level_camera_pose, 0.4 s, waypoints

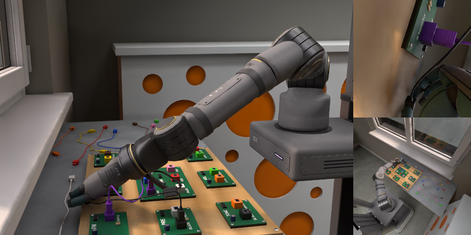R -175 312 685, -55 61 57, -71 2 -70, 8, tips 14 25 90, 15 54 91, 6 37 62. Base. Camera 1133, 0 22 98, 100 1 0
R456578421445561557429502430008t500500500i500500500m500500500 B500500500

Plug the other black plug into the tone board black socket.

R456578421445561557429502430002t500503500i500493500
